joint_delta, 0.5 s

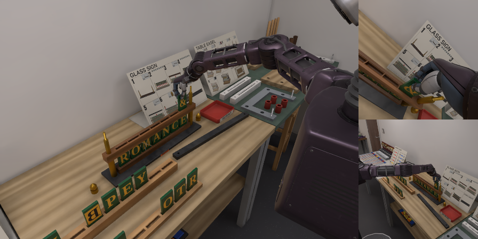R joints 95 46 -118 64 84 -37 33, 648 -334 196, -1 0 -100, 99 -11 -1, 4, tips 13 32 105, 20 48 105, 6 48 105, -8 33 52, -17 33 46. Torso joints 797. Base. Camera 85 403 729, 50 -65 -58, -80 -61 -1

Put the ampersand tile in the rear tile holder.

R571528467664387450672496t501512496i499494498m499494498r500501497l500501498 B500500500
